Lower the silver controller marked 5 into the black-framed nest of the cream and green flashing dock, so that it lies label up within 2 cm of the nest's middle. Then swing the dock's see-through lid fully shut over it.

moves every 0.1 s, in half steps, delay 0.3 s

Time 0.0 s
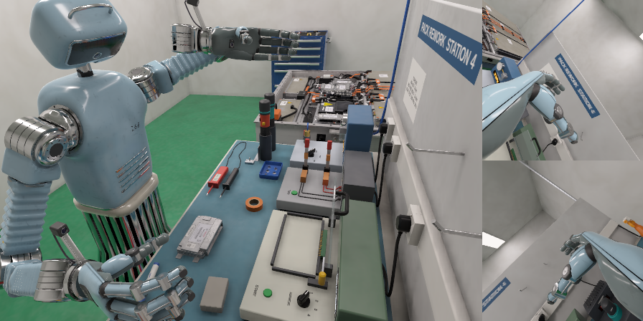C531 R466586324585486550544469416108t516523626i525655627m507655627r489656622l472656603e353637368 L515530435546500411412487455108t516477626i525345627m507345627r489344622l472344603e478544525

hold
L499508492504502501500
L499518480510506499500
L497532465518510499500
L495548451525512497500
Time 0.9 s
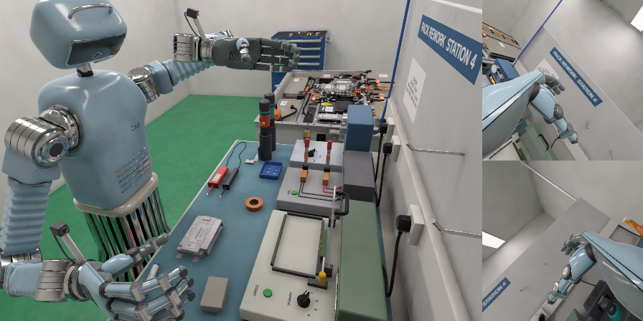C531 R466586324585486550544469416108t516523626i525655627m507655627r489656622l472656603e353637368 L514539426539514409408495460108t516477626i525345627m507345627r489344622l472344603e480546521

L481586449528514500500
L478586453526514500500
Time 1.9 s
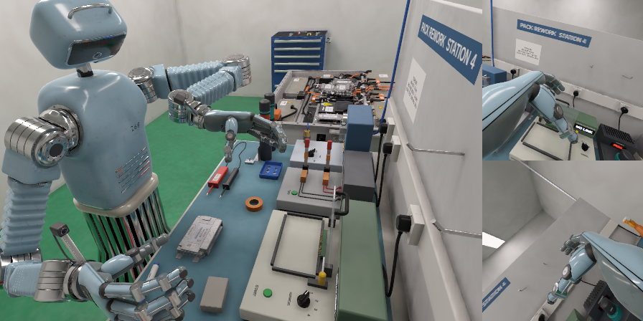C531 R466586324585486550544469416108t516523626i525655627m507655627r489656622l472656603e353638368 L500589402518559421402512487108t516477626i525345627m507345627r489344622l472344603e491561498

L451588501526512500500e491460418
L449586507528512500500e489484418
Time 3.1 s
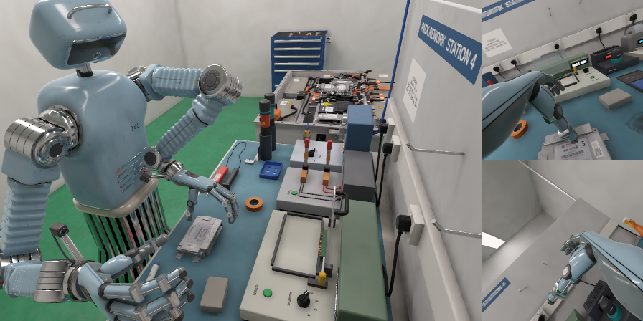C531 R466586324585486550544469416108t516523626i525655627m507655627r489656622l472656603e353638368 L465645411503594466404512525108t516477626i525345627m507345627r489344622l472344603e481558446

L488516512510504499500
L493508507
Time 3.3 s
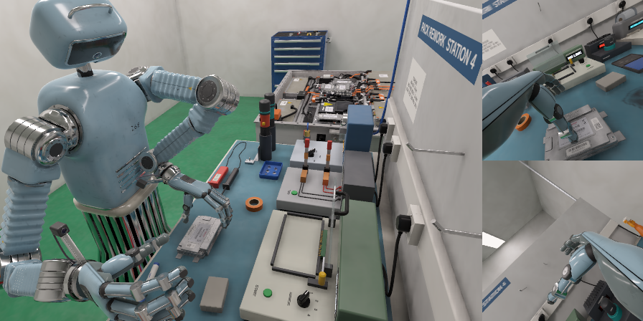C531 R466586324585486550544469416108t516523626i525655627m507655627r489656622l472656603e353637368 L460652415501597475405509531108t516477626i525345627m507345627r489344622l472344603e478563442

hold
hold
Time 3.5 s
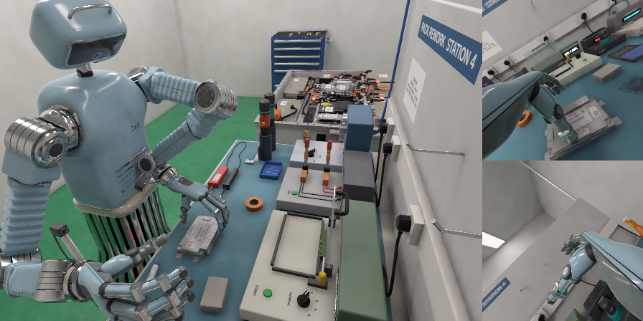C531 R466586324585486550544469416108t516523626i525655627m507655627r489656622l472656603e353638368 L458655417501598480406508534108t516477626i525345627m507345627r489344622l472344603e477566440

L500500500
hold
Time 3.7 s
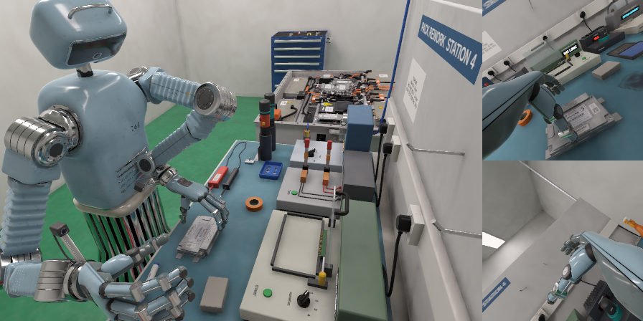C531 R466586324585486550544469416108t516523626i525655627m507655627r489656622l472656603e353638368 L458655418501598481406507534108t516477626i525345627m507345627r489344622l472344603e476567439

hold
L496514499
L490528499
L488530500
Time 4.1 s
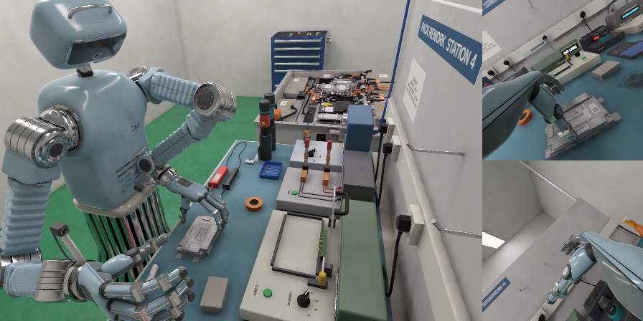C531 R466586324585486550544469416108t516523626i525655627m507655627r489656622l472656603e353638368 L458655418501598481406507534108t516477626i525345627m507345627r489344622l472344603e476567439

L490528503
L491524505
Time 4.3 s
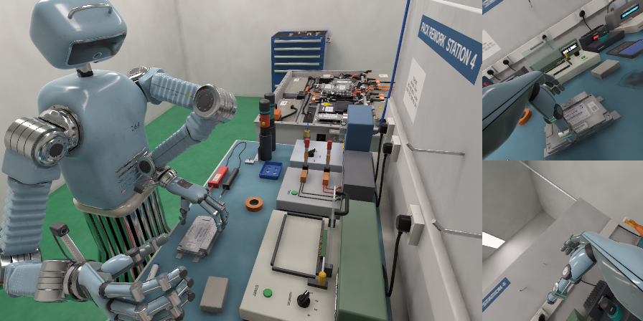C531 R466586324585486550544469416108t516523626i525655627m507655627r489656622l472656603e353638368 L457657418501598481406507534108t516477626i525345627m507345627r489344622l472344603e476569439

L491520505
L494512501
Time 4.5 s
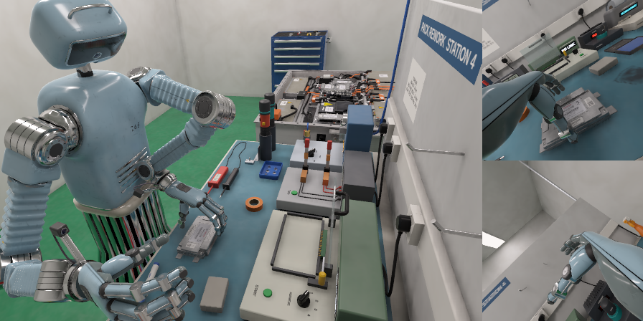C531 R466586324585486550544469416108t516523626i525655627m507655627r489656622l472656603e353638368 L456661418501598481406507534108t516477626i525345627m507345627r489344622l472344603e475572438

hold
L502500502502500500500
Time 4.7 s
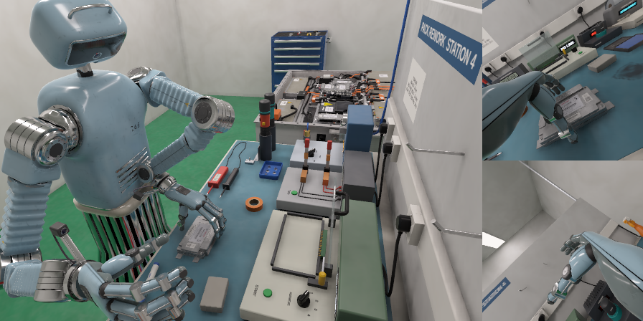C531 R466586324585486550544469416108t516523626i525655627m507655627r489656622l472656603e353638368 L455663418501598481406508534108t516477626i525345627m507345627r489344622l472344603e474576438

hold
L500500500t501496501i500504500m500504500r500504500
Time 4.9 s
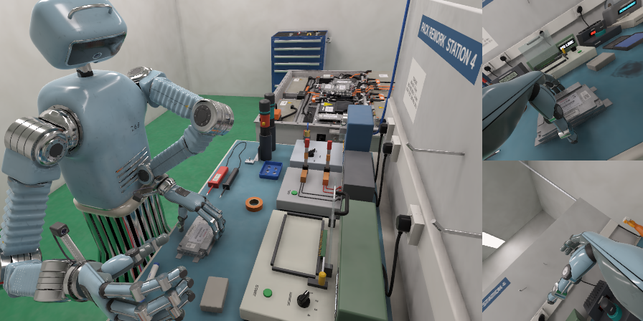C531 R466586324585486550544469416108t516523626i525655627m507655627r489656622l472656603e353638368 L454664418501598481406507534108t516477626i525345627m507345627r489344622l472344603e473577437

Lt501491502
Lt501490502i500503500
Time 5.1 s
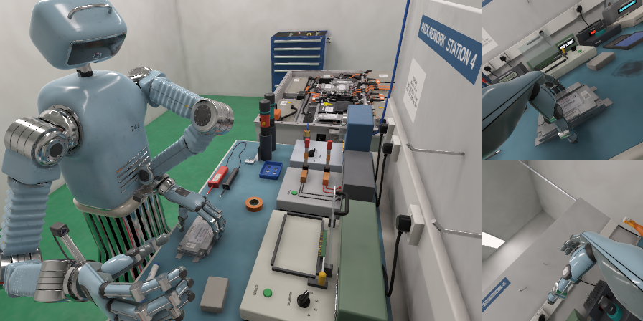C531 R466586324585486550544469416108t516523626i525655627m507655627r489656622l472656603e353638368 L454664419501598482406507534108t516477626i525345627m507345627r489344622l472344603e474577437

Lt502484503
Lt502483502i500499500
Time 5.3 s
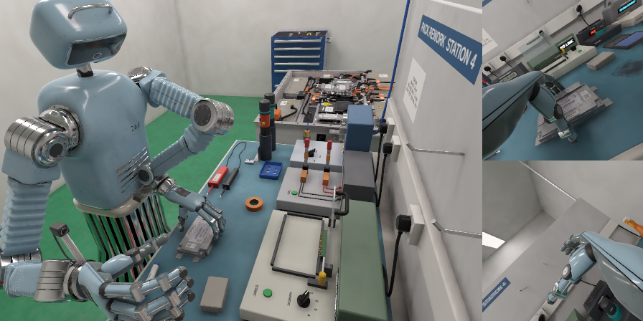C531 R466586324585486550544469416108t516523626i525655627m507655627r489656622l472656603e353638368 L454665418501598482406507534108t517475627i525347627m507347627r489346622l472344603e474577437

Lt502483502i500501500
Lt502482500i500502500
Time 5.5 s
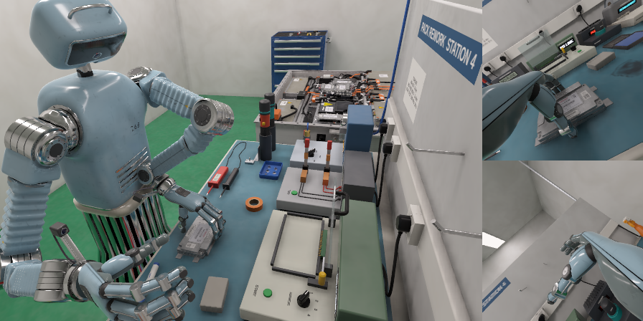C531 R466586324585486550544469416108t516523626i525655627m507655627r489656622l472656603e353638368 L454665418501598482406507534103t517468628i525349627m506349627r489348622l472344603e474577437

Lt502482500i500505501m500502500
Lt502480499i500508502m500504501r500502500
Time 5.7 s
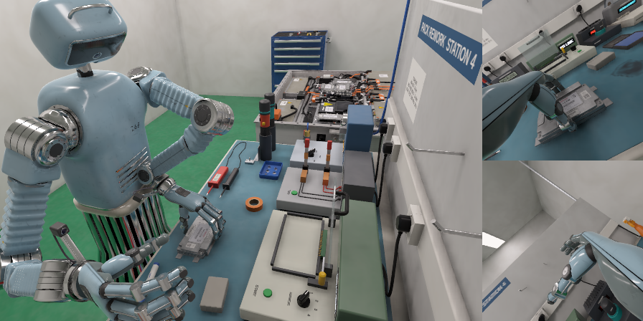C531 R466586324585486550544469416108t516523626i525655627m507655627r489656622l472656603e353638368 L454665418501598482406507534094t518458630i525348627m506348627r489348622l472344603e474577437

Lt502480498i500511503m500508501r500504501
Lt502480498i500513504m500511502r500506502
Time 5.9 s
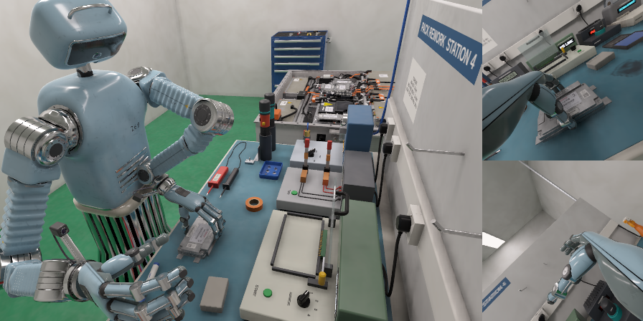C531 R466586324585486550544469416108t516523626i525655627m507655627r489656622l472656603e353638368 L454665419500598482406507534092t519454631i525346626m507346627r489347622l472344603e474577437

Lm500513502r500508503
hold
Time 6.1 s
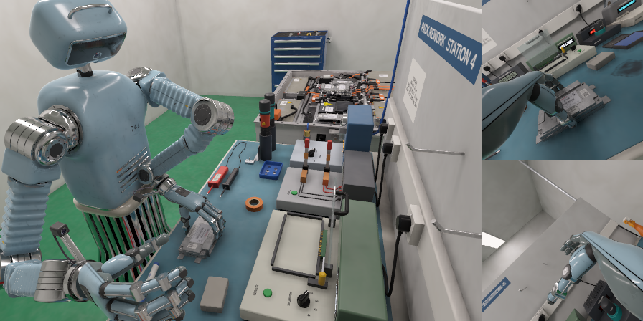C531 R466586324585486550544469416108t516523626i525655627m507655627r489656622l472656603e353638368 L454665418500598482406506534091t520452631i525345625m507345626r489346621l472344603e474577437

L500496500
L510482497
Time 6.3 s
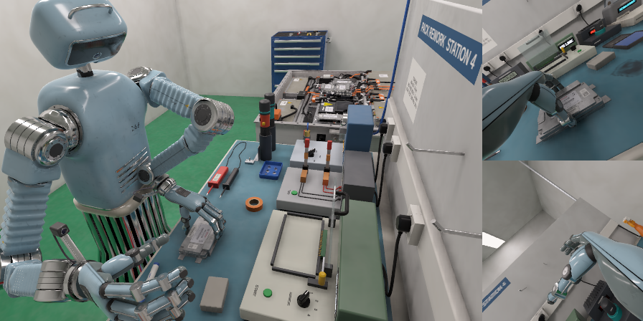C531 R466586324585486550544469416108t516523626i525655627m507655627r489656622l472656603e353638368 L455665418500598482406507534091t521452630i525345626m507346626r489347622l472344603e474577437

L523466495
L540450491i500506502m500504501r500501500
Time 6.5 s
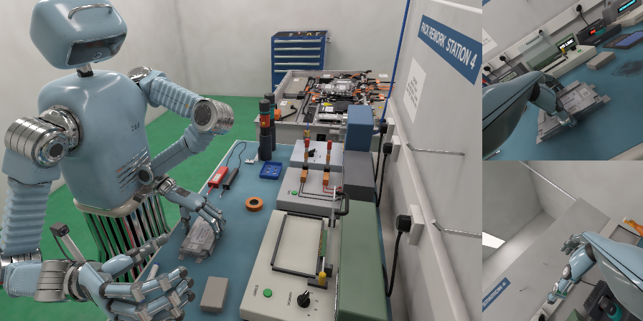C531 R466586324585486550544469416108t516523626i525655627m507655627r489656622l472656603e353638368 L455665418501598482406507534091t521453630i525345626m506346626r488347622l472344603e474577437

L554438487500502500500i500509504m500506502r501502500
L567436483i500512504m500509502
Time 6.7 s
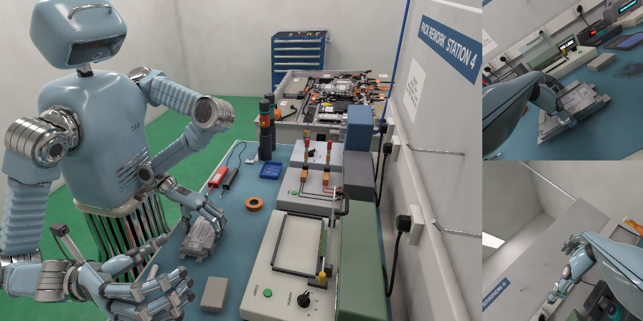C531 R466586324585486550544469416108t516523626i525655627m507655627r489656622l472656603e353638368 L456662418501598482406507534091t522453630i525345626m506346626r488348622l472344603e474575438

L575442480m500513503r501506502
L584452478498502500500r501509502
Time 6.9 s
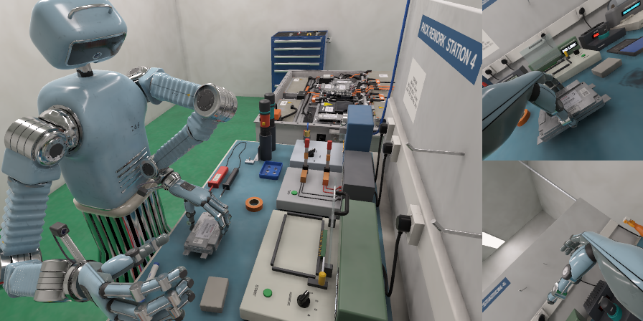C531 R466586324585486550544469416108t516523626i525655627m507655627r489656622l472656603e353638368 L461657417500598482406507534091t522452630i525344625m506345626r488346622l472344603e476568440

L588462476m501514503r501511503
L594472477
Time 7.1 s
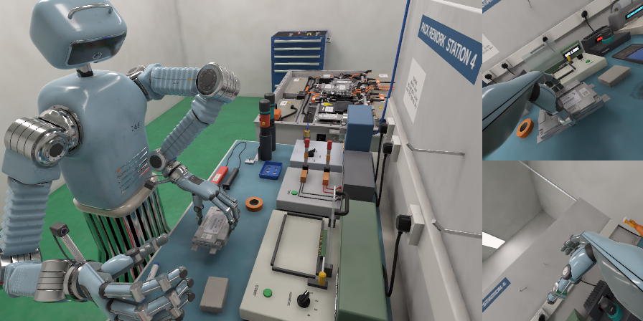C531 R466586324585486550544469416108t516523626i525655627m507655627r489656622l472656603e353637368 L469650415500598482406506535091t522451630i525343625m506345626r489346621l472344603e479556444

L594480475e511470552
L594488475e525502568
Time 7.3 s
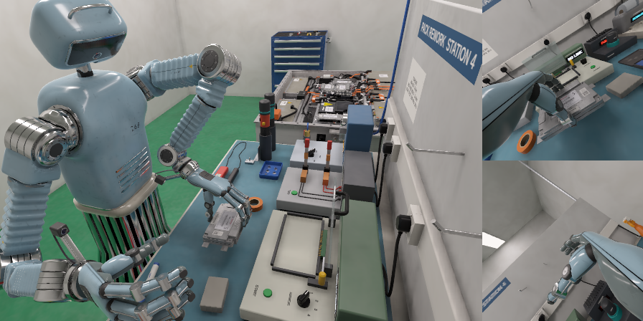C531 R466586324585486550544469416108t516523626i525655627m507655627r489656622l472656603e353637368 L478646412499598482407506536091t522451630i525344625m506345627r489347622l472344603e481546450

L596496475498502498500i500509503m499506500r499502501e531528577
L598504478i500513504m499508500e527538564
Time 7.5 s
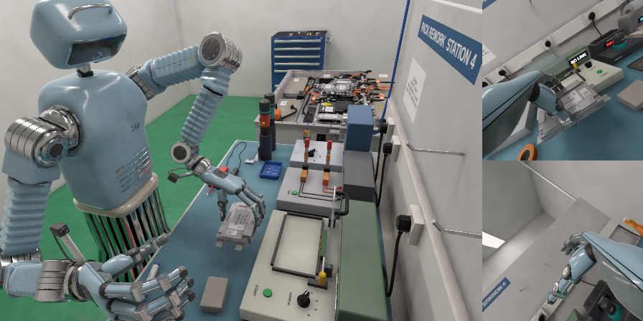C531 R466586324585486550544469416108t516523626i525655627m507655627r489656622l472656603e353637368 L489643409499598482407506536091t522452630i525344626m507346627r489347622l472344603e482540456

L594506477m499510501r499504502e521540549
L584506478m500513502r500506502e513534524
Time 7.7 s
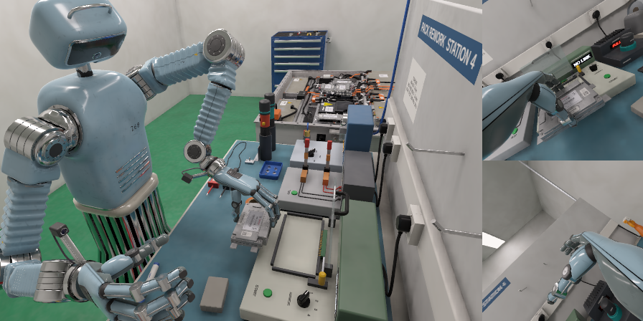C531 R466586324585486550544469416108t516523626i525655627m507655627r489656622l472656603e353637368 L499643406499598482407506536091t522452630i525344626m507346627r489347622l472344603e484539463

L571508482r500508502e510532516
L552506487m501513502r501509502e510534518
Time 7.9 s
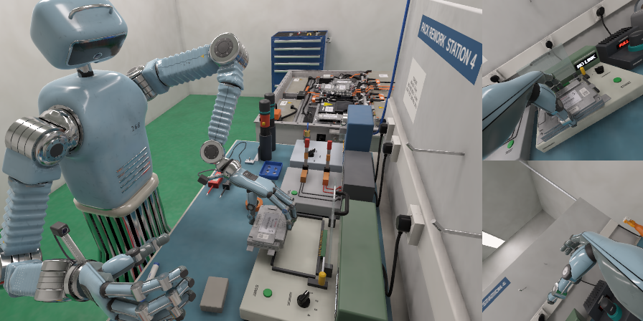C531 R466586324585486550544469416108t516523626i525655627m507655627r489656622l472656603e353638368 L510644404499598482407506537091t522452630i525344625m506345626r488346622l472344603e487543471

L533504493e507524511
L517502496e502510500
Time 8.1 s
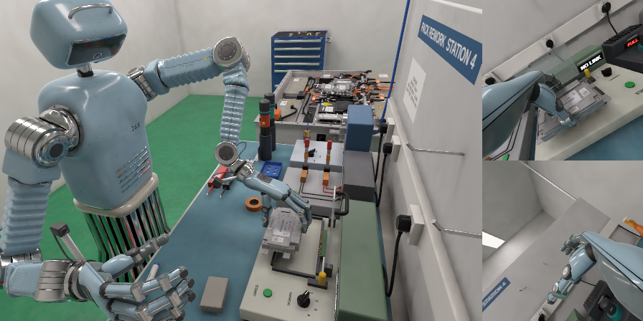C531 R466586324585486550544469416108t516523626i525655627m507655627r489656622l472656603e353637368 L520645401499598482407506537091t522452630i525344626m506346626r488347622l472344603e489548475

L507500497500500498500i500509503m500506502r501502501e501506496
Li500513504m501508503
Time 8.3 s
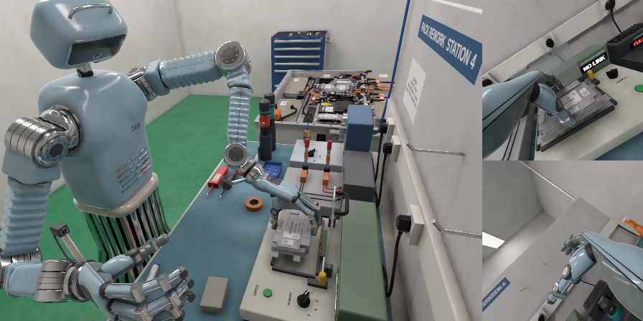C531 R466586324585486550544469416108t516523626i525655627m507655627r489656622l472656603e353637368 L524645400499598482407506537091t522452630i525344626m506346626r488347622l472344603e489549476

Lm501511503r501504501
Lm501513503r501506502
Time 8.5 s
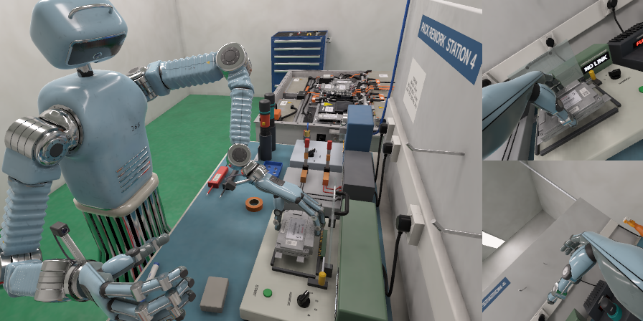C531 R466586324585486550544469416108t516523626i525655627m507655627r489656622l472656603e353637368 L525646400500598481407507537091t522452630i525344626m506346626r488347622l472344603e490550476

Li501513504r500508502
Lm500514502r500510502
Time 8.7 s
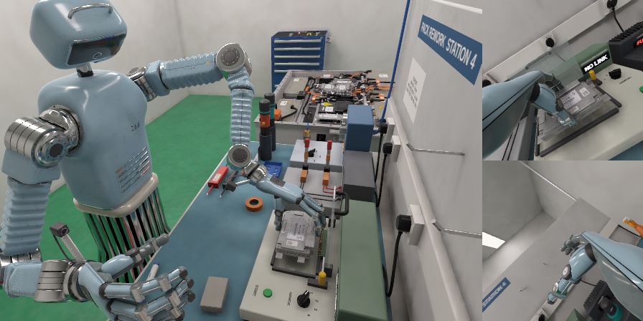C531 R466586324585486550544469416108t516523626i525655627m507655627r489656622l472656603e353637368 L526646399500598482407507537091t522452630i525344625m507345627r489346622l472344603e490551476

hold
hold
L506514503500502502500i499508503m499505501r500501501
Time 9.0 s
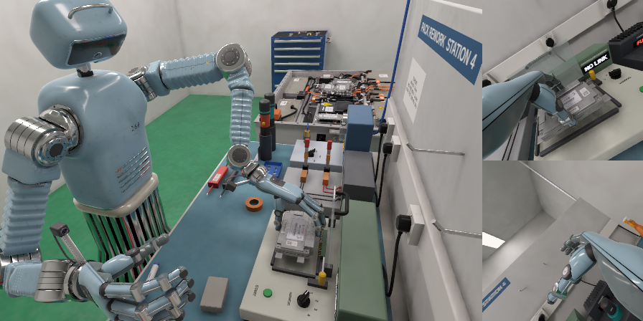C531 R466586324585486550544469416108t516523626i525655627m507655627r489656622l472656603e353637368 L525646399500598482407507537091t522452630i526344626m507346627r489347622l472344603e490551476

L512528502i498512504m499507501r500502501
L510530501498502500500i498513504m499510502
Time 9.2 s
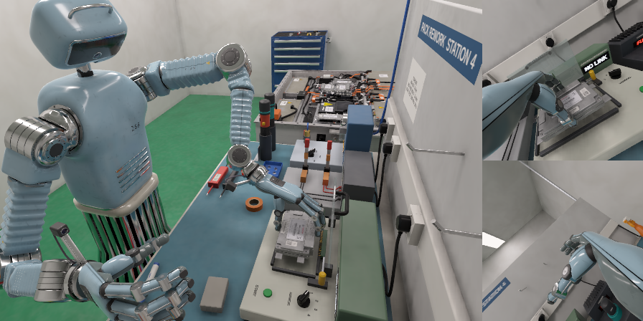C531 R466586324585486550544469416108t516523626i525655627m507655627r489656622l472656603e353637368 L525646399500598482407507537091t522452630i526345626m507346627r489348622l472344603e490551476

L502520500498502500500m500513502r500506502
L498516502i500513504r500508502e503522507
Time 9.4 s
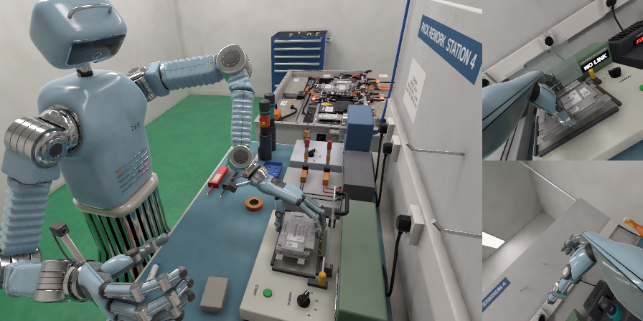C531 R466586324585486550544469416108t516523626i525655627m507655627r489656622l472656603e353637368 L526648400499598482408506538091t522452630i525344625m506345626r489346622l472344603e490552476

L500512500i502513504m502513502r501509502e504528513
L500508502
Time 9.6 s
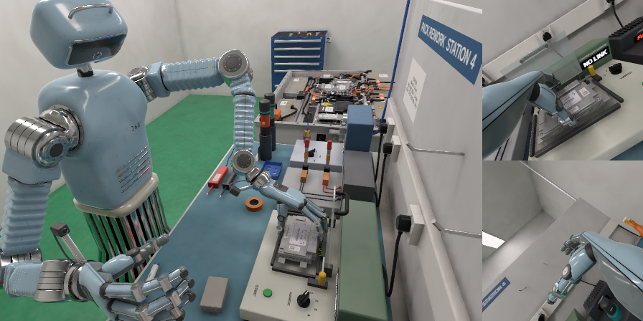C531 R466586324585486550544469416108t516523626i525655627m507655627r489656622l472656603e353637368 L527652400499598481408506538091t522452630i524344625m506345626r488346622l472344603e490555476

L500508502i501506502m501504501r501501500
Li500510504m500507502r500502501
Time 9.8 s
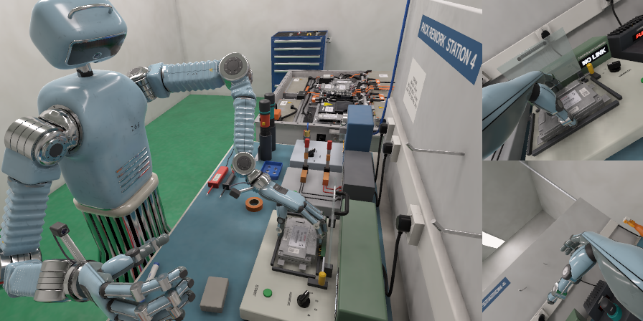C531 R466586324585486550544469416108t516523626i525655627m507655627r489656622l472656603e353637368 L527653399499598481408506538091t522452630i524344625m506346626r488347622l472344603e491558476

Li499513504m499510502r500503501
Lm499513502r500506502
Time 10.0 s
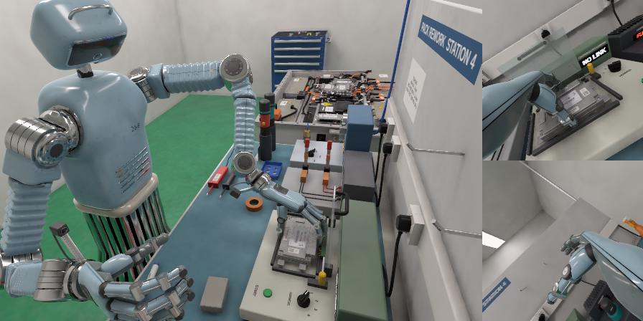C531 R466586324585486550544469416108t516523626i525655627m507655627r489656622l472656603e353638368 L527653400498598481408506538091t522452630i525345626m507346626r489347622l472344603e491559478

Lr500509503
L500510502t500486499i500510503m500510502r500507502
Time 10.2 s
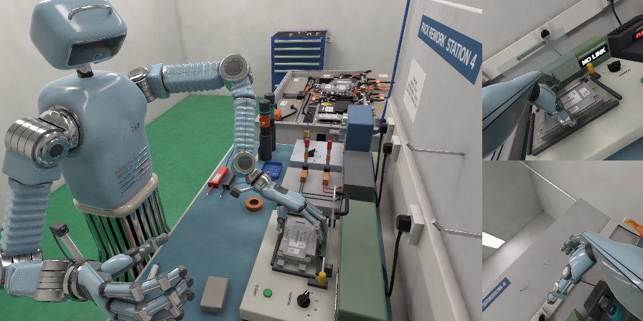C531 R466586324585486550544469416108t516523626i525655627m507655627r489656622l472656603e353638368 L527653400498598481408505539091t522451630i525344625m507345626r489346622l472344603e491559478

L500508502t500495500i500503501m500503501r500502501
Lt500500499i500498500m500498500r500498499
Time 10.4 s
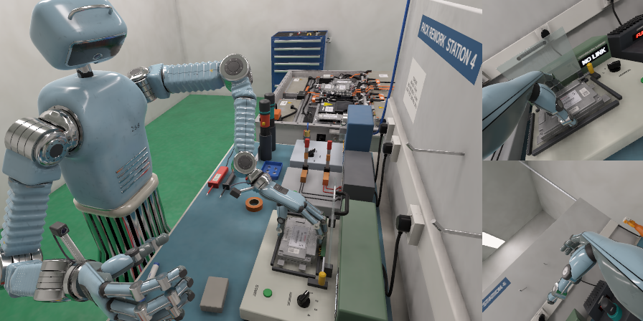C531 R466586324585486550544469416108t516523626i525655627m507655627r489656622l472656603e353638368 L527653399498598481408505539091t522452630i525344625m506345626r489347622l472344603e491559478

Lt500503499i500497500m500497500r500496499
Lt500504499r500496500
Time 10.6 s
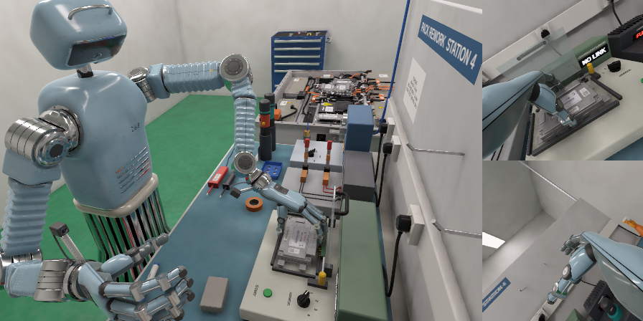C531 R466586324585486550544469416108t516523626i525655627m507655627r489656622l472656603e353638368 L527653399498598481408505538091t522453630i524344625m506346626r488347622l472344603e491559478

hold
hold
